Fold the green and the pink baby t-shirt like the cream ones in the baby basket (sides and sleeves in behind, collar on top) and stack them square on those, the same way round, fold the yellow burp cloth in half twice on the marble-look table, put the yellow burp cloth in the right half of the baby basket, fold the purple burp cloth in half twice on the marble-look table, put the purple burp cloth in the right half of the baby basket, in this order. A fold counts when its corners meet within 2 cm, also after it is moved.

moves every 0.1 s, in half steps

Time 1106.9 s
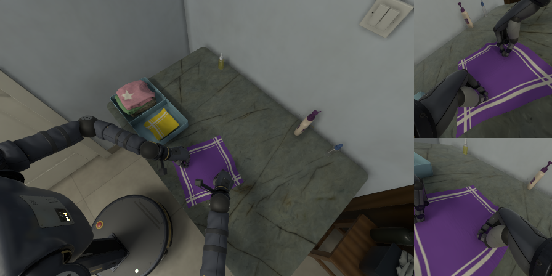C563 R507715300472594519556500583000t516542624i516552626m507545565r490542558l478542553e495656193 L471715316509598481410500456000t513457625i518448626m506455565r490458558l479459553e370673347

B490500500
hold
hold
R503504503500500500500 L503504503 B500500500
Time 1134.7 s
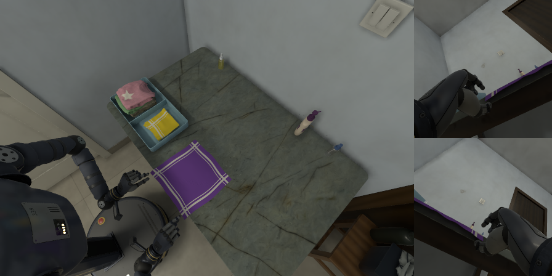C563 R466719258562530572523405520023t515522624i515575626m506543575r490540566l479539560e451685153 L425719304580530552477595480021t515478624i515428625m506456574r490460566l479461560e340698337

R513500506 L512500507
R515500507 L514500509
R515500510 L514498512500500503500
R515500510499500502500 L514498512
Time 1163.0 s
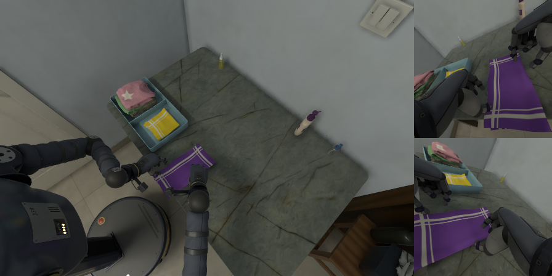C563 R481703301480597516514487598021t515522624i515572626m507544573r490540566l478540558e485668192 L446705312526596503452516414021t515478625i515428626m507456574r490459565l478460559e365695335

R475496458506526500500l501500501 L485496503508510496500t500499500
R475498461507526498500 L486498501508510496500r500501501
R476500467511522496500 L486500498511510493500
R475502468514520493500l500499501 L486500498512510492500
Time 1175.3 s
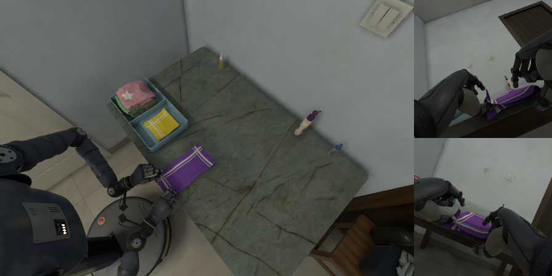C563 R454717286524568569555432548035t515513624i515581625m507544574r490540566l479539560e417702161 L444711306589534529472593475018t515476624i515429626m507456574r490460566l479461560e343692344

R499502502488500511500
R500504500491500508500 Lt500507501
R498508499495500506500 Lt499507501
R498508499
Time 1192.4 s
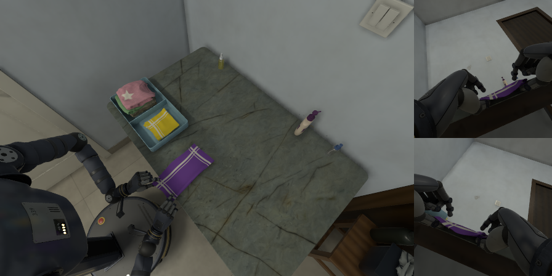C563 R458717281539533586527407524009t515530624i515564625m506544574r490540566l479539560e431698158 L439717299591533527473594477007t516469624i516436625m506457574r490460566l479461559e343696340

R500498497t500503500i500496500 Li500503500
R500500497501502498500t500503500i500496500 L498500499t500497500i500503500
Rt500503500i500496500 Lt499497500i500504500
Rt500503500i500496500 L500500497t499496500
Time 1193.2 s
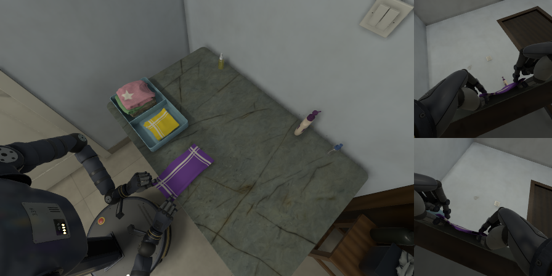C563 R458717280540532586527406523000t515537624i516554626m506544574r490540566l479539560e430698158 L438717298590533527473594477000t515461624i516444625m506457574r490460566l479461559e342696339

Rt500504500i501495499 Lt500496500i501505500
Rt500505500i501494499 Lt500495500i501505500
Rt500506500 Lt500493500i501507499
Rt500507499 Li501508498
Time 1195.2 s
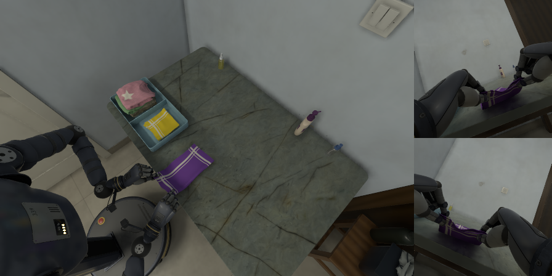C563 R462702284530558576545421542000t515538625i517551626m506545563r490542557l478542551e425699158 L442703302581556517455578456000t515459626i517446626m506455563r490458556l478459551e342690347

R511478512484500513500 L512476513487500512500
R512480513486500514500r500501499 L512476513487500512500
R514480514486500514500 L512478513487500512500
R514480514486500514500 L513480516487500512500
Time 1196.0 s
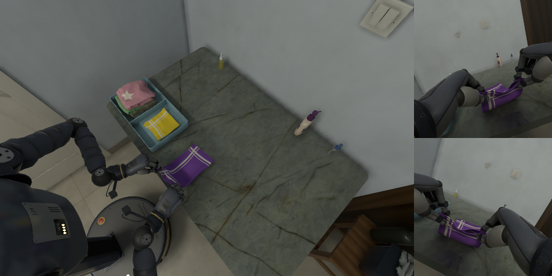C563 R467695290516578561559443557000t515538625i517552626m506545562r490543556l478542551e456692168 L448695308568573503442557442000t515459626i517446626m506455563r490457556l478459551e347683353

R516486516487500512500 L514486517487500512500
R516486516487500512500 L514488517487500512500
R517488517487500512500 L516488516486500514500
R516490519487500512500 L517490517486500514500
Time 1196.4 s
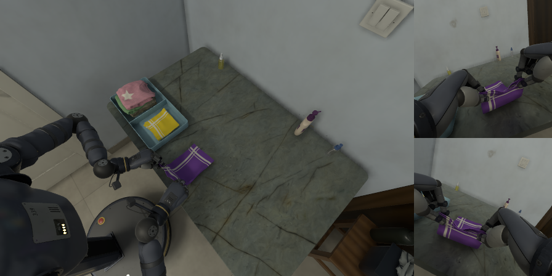C563 R470692293508585553564455562000t515538625i517552626m506545562r490543556l478542551e464690177 L451692311561579495436545437000t515459626i517446626m506455563r490457556l478459551e350679356

R516490519487500512500 L517490517487500512500
R519492518487500512500 L516492519487500512500
R519492518487500512500e530480539 L517492520487500512500
R517492520487500512500 L517494520487500512500
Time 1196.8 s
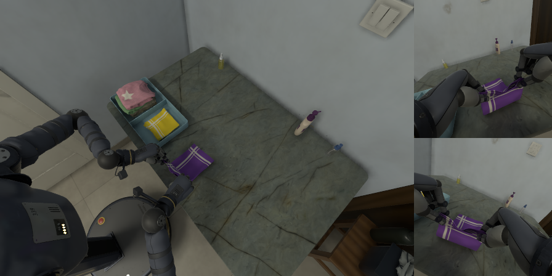C563 R474691297500590544568468566000t515539625i517552626m506545562r490543556l478542551e471686185 L454691315552584486433531433000t515459626i517446626m506455563r490457556l478459551e353674358

R519494521487500512500 L519494521487500512500
R520494520487500512500 L519494521487500512500
R520494520487500512500 L520494520487500512500e515476510
R520496520485500511500 L520496520487500512500
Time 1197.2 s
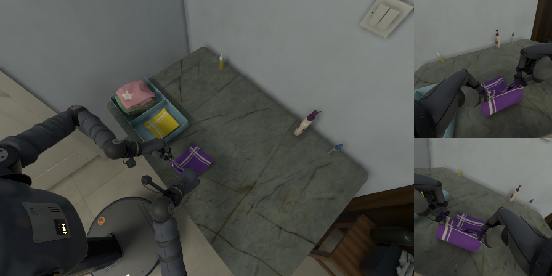C563 R478690301491594534570482569000t515539625i517552626m506545562r490543556l478542551e475683194 L458690319544587478430518430000t515459626i517446626m506455563r490457556l478459551e356670361

R519496521486500514500 L519496521487500512500
R520498522487500512500 L519498521487500512500
R520500522487500512500 L520500522487500512500
R520504522487500512500 L520504522487500512500
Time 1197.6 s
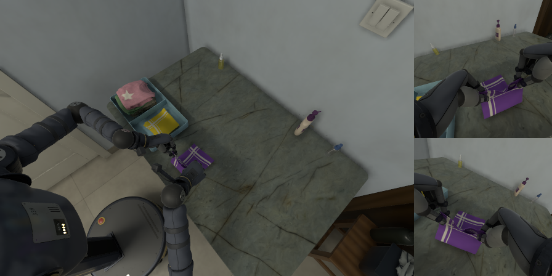C563 R482689305481595524571496570000t515539625i517552626m506545562r490543556l478542551e478679203 L462689323536588469429503429000t515459626i517446626m506455563r490457556l478459551e359666362

R522506524487500512500 L522506524487500512500
R522508524487500512500 L522508524487500512500
R523510522487500512500 L522510524487500512500
R522510524487500512500 L522510524487500512500
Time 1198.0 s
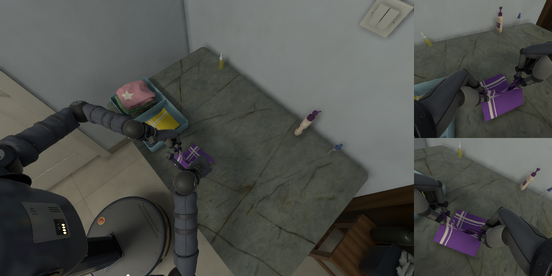C563 R486691310472595514570511570000t515539625i517552626m506545562r490543556l478542551e480676212 L467691328527587459430489430000t515459626i517446626m506455563r490457556l478459551e363664362

R520512522485500511500 L522510521487500512500
R520512520487500510500 L520512520487500512500
R520514520488500511500 L517516520488498511500
R519518518488502511500 L517518520488498511500
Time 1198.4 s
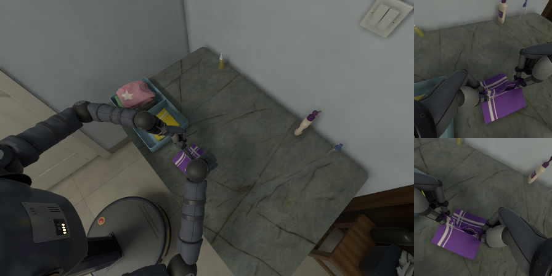C563 R490694315463593504569524569000t515539625i517552626m506545562r490543556l478542551e480672221 L471694333519585451431475432000t515459626i517446626m506455563r490457556l478459551e368664360

R517522517488502511500 L517522520488500511500
R516524519488500511500 L517524517488500511500
R514526517488500511500 L514524514490500512500
R514522514491500508500 L512522513491500511500e521494494
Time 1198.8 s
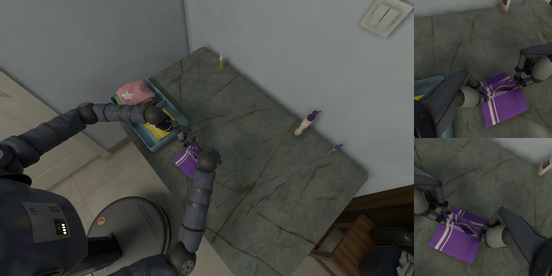C563 R494699318455589496566537565000t515539625i517552626m506545562r490543556l478542551e479669229 L474699336511581443434463434000t515459626i517446626m506455563r490457556l478459551e373664358

R511518509492500506500 L509518511494500508500
R506510505496500505500 L505512507496500505500
R503506503499500502500
hold
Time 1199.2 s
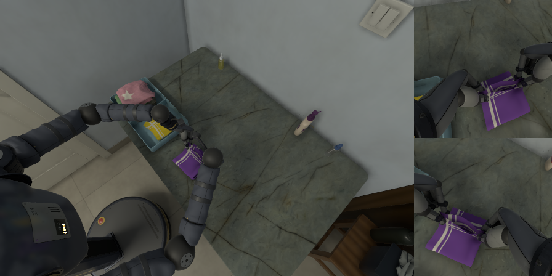C563 R495702320451587492565542564000t515539625i517552626m506545562r490543556l478542551e478668233 L476702338508579440436458436000t515459626i517446626m506455563r490457556l478459551e375663358

L500500500
hold
hold
hold
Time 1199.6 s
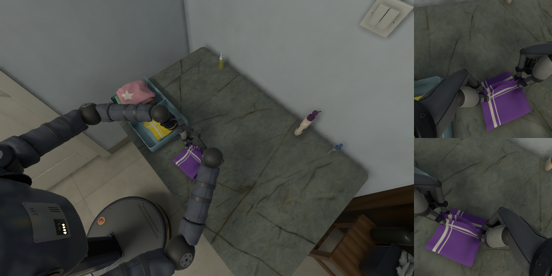C563 R495702320452587492565541564000t515539625i517552626m506545562r490543556l478542551e478668233 L476702338508580440436458436000t515459626i517446626m506455563r490457556l478459551e375663357

hold
R500502500499500502500 L502502501497500500500
R502504501 L503504503
R503506505496500502500 L503508503497500503500
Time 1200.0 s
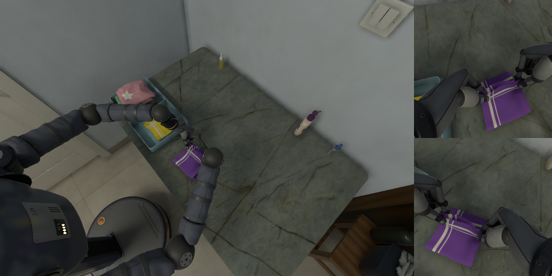C563 R495703320451587492564542564000t515539625i517552626m506545562r490543556l478542551e478668233 L476703338508579439436457436000t515459626i517446626m506455563r490457556l478459551e375663357

R503508505495500503500 L505510504496500505500
R506510505496502505500 L505512507495500503500
R506514505496502505500 L505514507495500503500
R505516507495500503500 L505516504496500505500
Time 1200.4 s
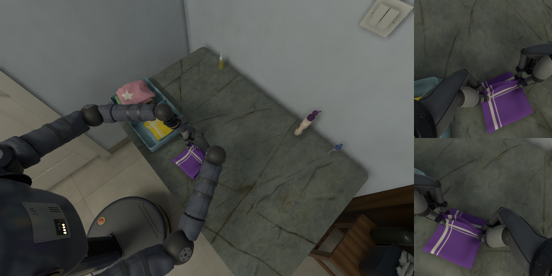C563 R496705321448585489564547562000t515539625i517552626m506545562r490543556l478542551e477666237 L477705339506577436437453438000t515459626i517446626m506455563r490457556l478459551e377664356

R503516505495500503500 L505516504496500505500
R505514504 L503516505496500505500
R505514504497500503500 L503514505496500505500
R505514504497500503500 L505514504
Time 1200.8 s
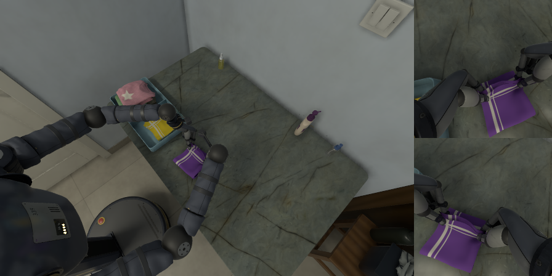C563 R497709322446583486562550560000t515539625i517552626m506545562r490543556l478542551e476665240 L478709340503575434439449440000t515459626i517446626m506455563r490457556l478459551e380664354

R503512503496500502500 L503512503499500502500
R500510503 L502510501499500502500
R502506501499500502500 L502506501499500502500
L502502501499500502500
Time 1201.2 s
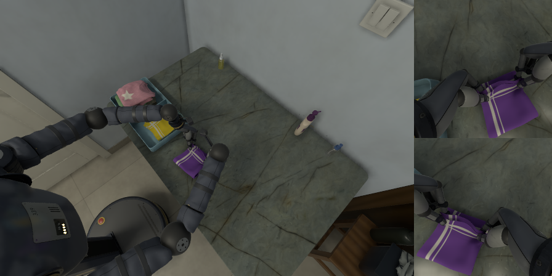C563 R498711323445582485561552559000t515539625i517552626m506545562r490543556l478542551e475664243 L478711341502574433439448440000t515459626i517446626m506455563r490457556l478459551e381665353

R500500500
hold
hold
R502500501 L499500502
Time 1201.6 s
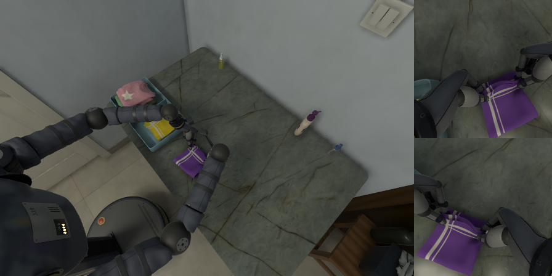C563 R498711323445582485561552559000t515539625i517552626m506545562r490543556l478542551e475664243 L478711341502574433440447440000t515459626i517446626m506455563r490457556l478459551e382665353

R503500503 L500500503
R503500505 L502500504
L503498503
R502500501
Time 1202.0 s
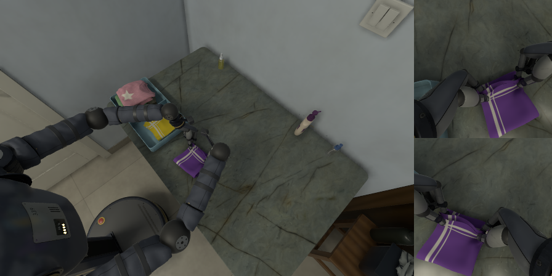C563 R499711323445582485561552559000t515539625i517552626m506545562r490543556l478542551e475663244 L479711341502574433440447440000t515459626i517446626m506455563r490457556l478459551e382665353

L500500500
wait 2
Rt502518493i503484493m500500501r500500501l500500501 L500498500t502480493i503520492m500500501r500500501l500500501
R500498500t501504497i501498498m500499505r500500503l501498502 Lt501495497i501505497m500501505r500500503l500500503
R500496500t500489499i498515500m500499506r500498508l501499505 L500496500t500512499i498489499m500501509r500502507l501502507
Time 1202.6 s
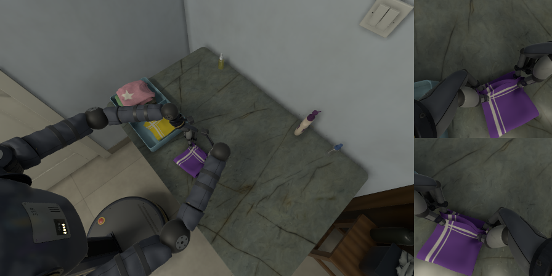C563 R499711323445582485561552559000t515539624i517554626m506544565r490542558l478541552e475663244 L479711341502574433440447440000t515460625i517445626m506456566r490457558l478459553e382664353

Rt500484500i498518500m500498508r500499506l500498504 L500496500501502498500t500518499i497482500m500499508r500503508l500502504
R500496500t500482501i498518500m500500503r500499503l500499503 Lt500520499i498482499m500500503r500502506
Rt500491500i499509499m500500502r500500502 L502498501500500500500t500511499i499491499m500500502r500501503l500500502
R500498500t500497500i500502500m500500502r500500502l500500502 L502498501t500503499i500498499r500500502
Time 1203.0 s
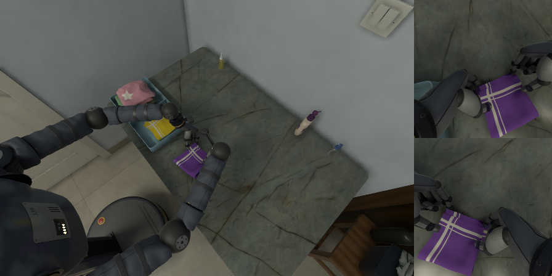C563 R499710324445582485561552559021t515522624i515572625m506543570r490541563l478540556e475663244 L479710342502574433439448441021t515478624i515428625m506456572r490460565l478461557e382664353

R500498500m500499503r500500502 Lt500499500i500501500m500500502
Rm500500502r500500502 L501498498m500500502l501500502
R500498500m500501502l501500502
Rr500499501
hold
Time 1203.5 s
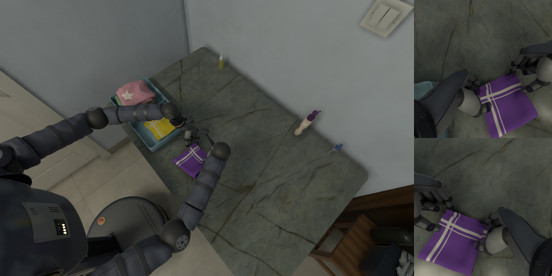C563 R499710324445582485561552559021t515522624i515571626m506544574r490540566l479540559e475662244 L479710342502574433439448441020t515477624i515429625m506456574r490460566l479461560e382664353

Rl500499501
R502498501503498500500 L500498500501500498500
R503498503504498498500 L500496503503500497500
R505496504504500495500 L503496505504500495500
R503492505505500494500 L505494507507500495500
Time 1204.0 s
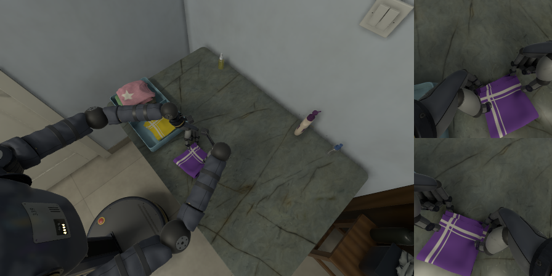C563 R499709324446583486562550561021t515522624i515571626m506544574r490540566l478539560e475663244 L480709342503575434438450440020t515477624i515429625m506456574r490460566l479461560e382664353

R505490507508500494500 L505490507508500494500
R508490506509500492500 L508488506508500491500
R508490506509500492500 L508488506508500491500
R508488506509500492500 L505490507509500492500
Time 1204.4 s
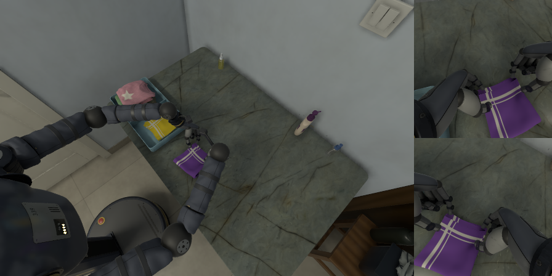C563 R501707326451587492564542564021t515522624i515571626m506544574r490540566l478539560e476664241 L481707344508579439435457437020t515477624i515429625m506456574r490460566l479461560e381664354

R505488507509500492500 L505488507509500492500
R505488507511500491500 L506488505509498492500
R506486505511500491500 L506486505509498492500
R505486504509500492500 L505486507508500491500
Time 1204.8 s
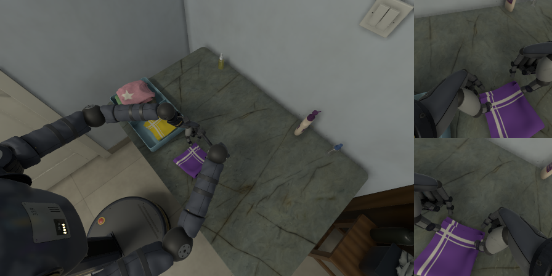C563 R503705328457590498567533567021t515522624i515571626m506544574r490540566l478539560e477666238 L483705346513583445433466434020t515477624i515429625m506456574r490460566l479461560e379663355

R502486504509500492500 L503486503508500491500
R502486501508502491500e507504480 L500488500511500491500
R501486498508500491500e508504478 L498486499511500491500
R498486499509500492500e505508478 L498486499509500492500e487494510
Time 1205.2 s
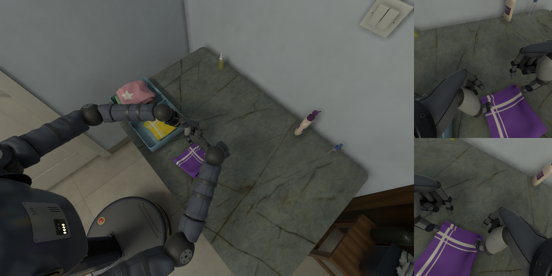C563 R503702328463593505569524568021t515522624i515571626m506544574r490540566l478539560e478667235 L483702346519585451431476431020t515477624i515429625m506456574r490460566l479461560e376663357

R497486497509500492500 L498486499509500492500
R497486497509500492500 L500484497508500491500
R495486496509500492500 L495486496508500491500
R497486495509500492500 L495486496509500492500
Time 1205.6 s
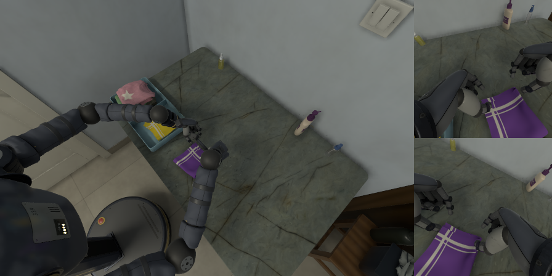C563 R503699328469595511570515570021t515522624i515571626m506544574r490540566l478539560e479669230 L483699346525587457430485430020t515477624i515429625m506456574r490460566l479461560e374663358

R495484496509500492500 L497486495509500492500
R497486495506500492500 L497488495508500494500
R495492496504500495500 L495490496504500495500
R495494496504500498500 L497494497503500497500
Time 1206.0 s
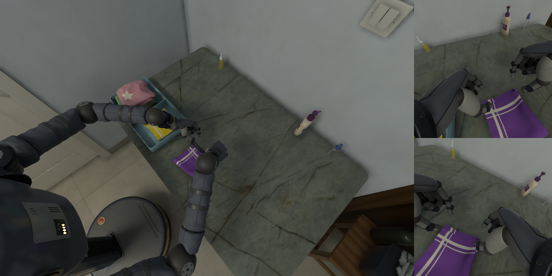C563 R502696327474595516571507570021t515522624i515571626m506544574r490540566l478539560e480671226 L483696345529588462429493430020t515477624i515429625m506456574r490460566l479461560e372663359

L498496499
R500498500501500498500
hold
hold
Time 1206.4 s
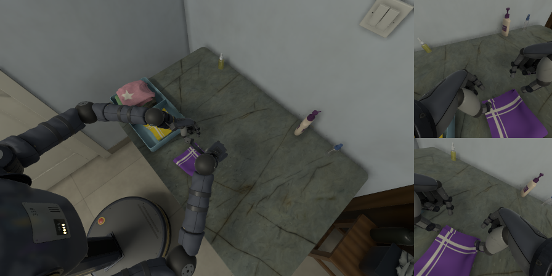C563 R502695327475595518571505570021t515522624i515571626m506544574r490540566l478539560e480671226 L482696345529588463429494430020t515477624i515429625m506456574r490460566l479461560e371663359

R495500496500502500500t500505500i500494500 L501500498500504500500t500496500i500503500
R491500492500504500500 L501500496501508498500i500504500
R485500487502506501500t500505500i500493500 L502500491501512498500t500496500
R477500483502508501500t500505500i500493500 L505500488501516498500t500496500i500504500
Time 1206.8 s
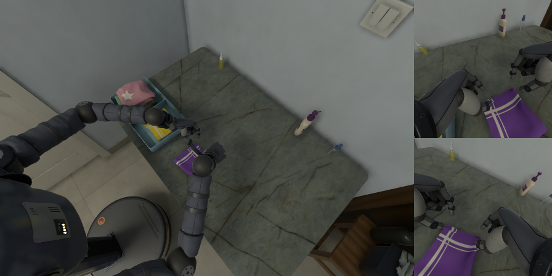C563 R500695326475595519573505568013t515527624i515566626m506544574r490540566l478539560e479673224 L483696344528588461426494433014t515473624i515432625m506456574r490460566l479461560e371663359

R476502482503510500500t500504500i500493500 L506500487503522500500t500496500i500504500
R474502481503510500500t500504500i501493500 L506502487503524500500t500496500i500504500
R474504478502510501500t500504500i501493500 L506504490503524500500t500496500i500504500
R474504481502512501500t500505500i501493500 L505504488503524500500t500496500i500504500
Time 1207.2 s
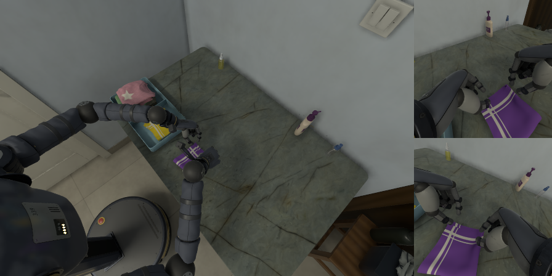C563 R494696321477595522578504562004t515532625i516557626m506544574r490540566l478539560e478677219 L484696341521589459415496447008t515469624i515436625m506456574r490460566l479461560e373662359

R476504482503512500500t500505500i501493499 L505504488501524498500t499496500i500504500
R477506483503510500500t500505500 L506504490501522498500t499496500i500504500
R479506485503510500500t500505500 L506504490503522497500t500496500i501504500
R479508485502512501500t500505500 L503506490504524498500t500496500i500505500
